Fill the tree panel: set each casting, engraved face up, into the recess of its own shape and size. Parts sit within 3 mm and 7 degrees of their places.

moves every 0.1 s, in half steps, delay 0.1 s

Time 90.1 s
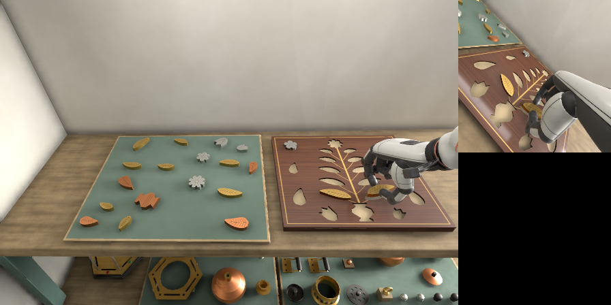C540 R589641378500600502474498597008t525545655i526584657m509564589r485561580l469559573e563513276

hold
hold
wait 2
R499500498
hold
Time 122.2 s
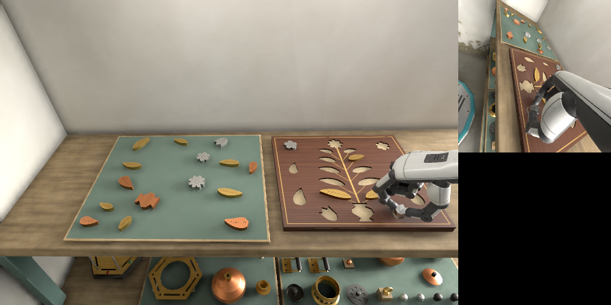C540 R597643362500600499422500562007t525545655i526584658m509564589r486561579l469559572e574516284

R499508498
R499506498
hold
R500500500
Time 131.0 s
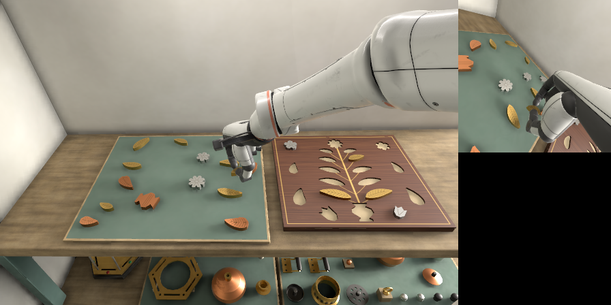C540 R504635395496600500470499595003t524548655i526581657m509564589r485561579l469559572e549514283

R620500554502536496500
R620500554500536497500
R620500554500534497500
R617502554502534496500
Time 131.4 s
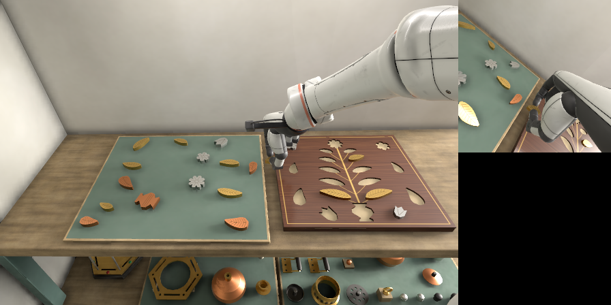C540 R529635406496600500496500600003t524548655i526581657m509564589r485561579l469559572e552515288

R617504554502534496500
R610504551502532496500
R601504546500530497500
R590504542500528497500
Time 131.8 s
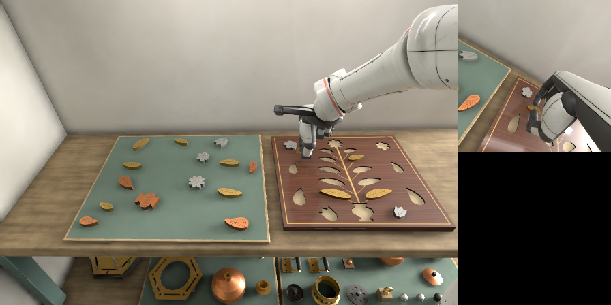C540 R553637417496600500520500598003t524548655i526581657m509564589r485561579l469559572e555518296

R574506534502522496500
R561508526502518496500
R546508520502514496500
R530510512503510498500
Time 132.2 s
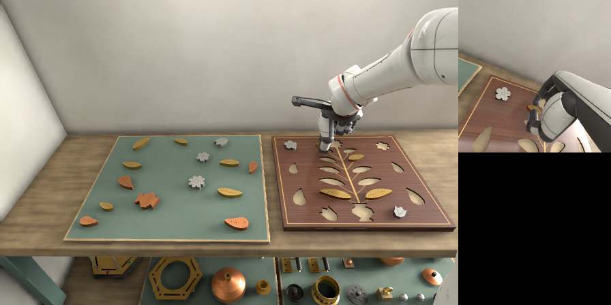C540 R566639423497600501533500594003t524548655i526581657m509564589r485561579l469559572e557521302

R519510508502506499500
hold
hold
hold
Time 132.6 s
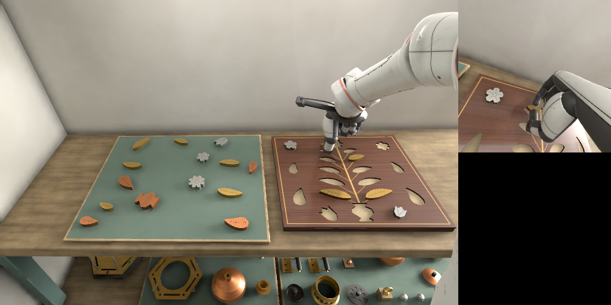C540 R568641425497600501536500593003t524548655i526581657m509564589r485561579l469559572e558522304

hold
R502498499
hold
hold
R500506497503500500500
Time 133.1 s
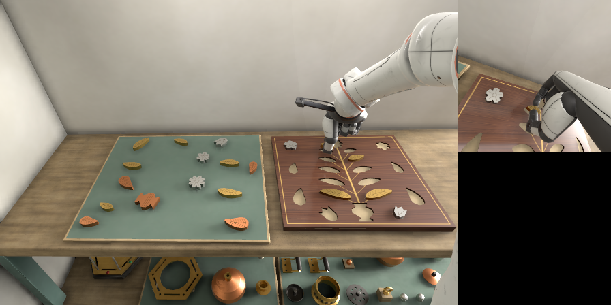C540 R568641425498600501536499593003t524548655i526581657m509564589r485561579l469559572e558522304

R502514496504500502500
R502514496
R502508499
R499506498
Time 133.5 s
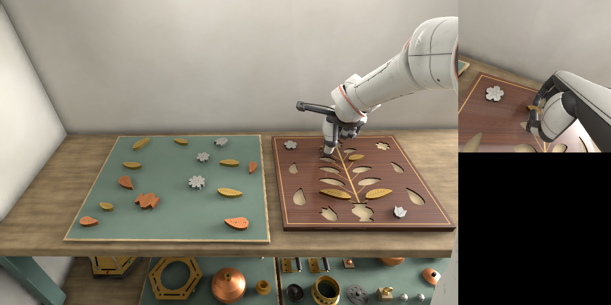C540 R568644425497600503536498593003t524548655i526581657m509564589r485561579l469559572e558522305

hold
hold
R502500499
hold
hold
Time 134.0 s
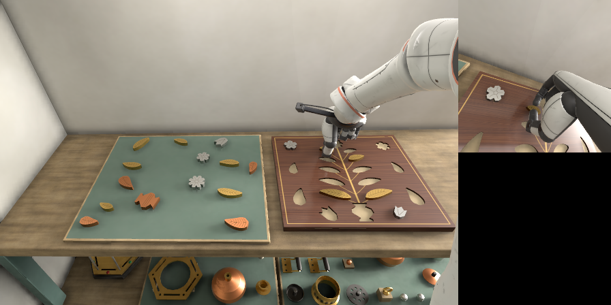C540 R568644425497600503536498593004t524548655i526581657m509564589r485561579l469559572e558522305

R500500497t502509496i502491495
R499498498500498500500
R499498498
R499500498
hold
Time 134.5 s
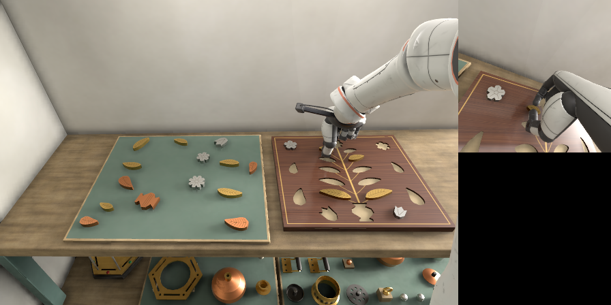C540 R568644425497600503535498594004t525548655i526581657m509564589r485561579l469559572e558522305

R500498497
hold
hold
hold
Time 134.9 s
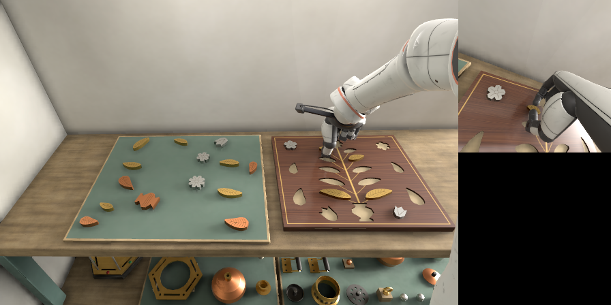C540 R568645424497600503535498594004t525548655i526581657m509564589r485561579l469559572e558522305

hold
hold
R500498497
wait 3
Rt500505498i500495498
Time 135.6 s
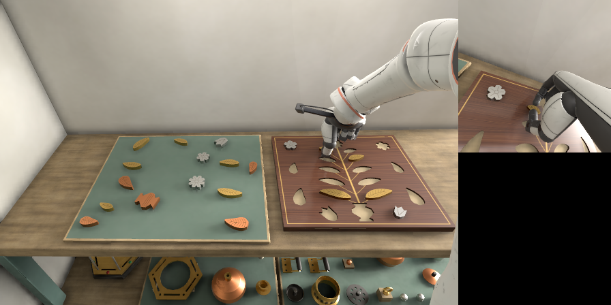C540 R568645424497600503535498594004t525548655i526581657m509564589r485561579l469559572e558522305

R499500498t500499500i500499500
Ri500501500
R500498497t500498500i500502500
R500488497t500497500i500503500
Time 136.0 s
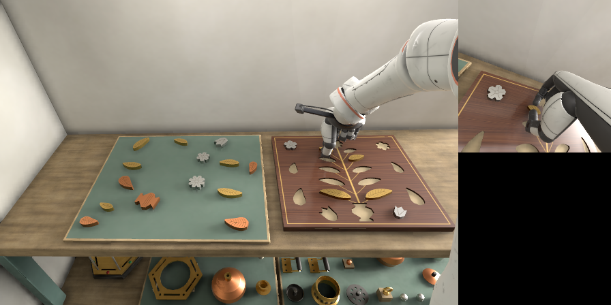C540 R568645424497600503535498594005t525547655i526582657m509564589r485561579l469559572e558522305

R502478496t500496500i499506500m500499503r500499502l500499502
R500468487t500499500m500499508r500498506l501498505
R499464476m500499508r501495507l502496506
R498458464m500500509r500498508l501498507
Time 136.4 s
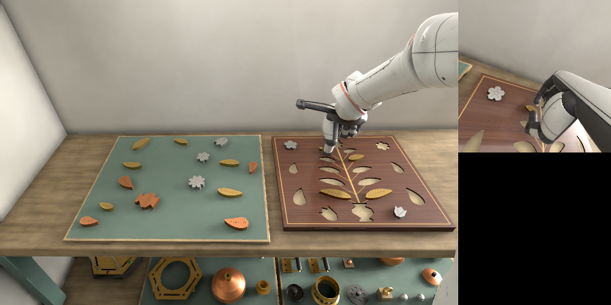C540 R567639422497600503535498594010t525544655i525588657m509563596r486558585l469557577e558520300

R498454458m500500508
R498466464t499501500m500499507r500501505l500500505
R497482477m499500503r500500503l501500502
R499494488t500501500m499500502r500500503l501500502
